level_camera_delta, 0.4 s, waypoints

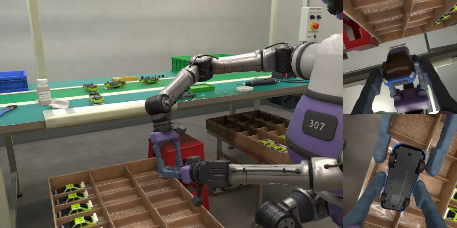R -10 440 916, 18 94 -28, -85 1 -52, 51. L 14 436 875, -49 35 80, -85 0 -52, 66. Camera 1074, -1 27 96, 100 2 0

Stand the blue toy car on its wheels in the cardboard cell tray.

R500500500500500500488 L498502504500499500472
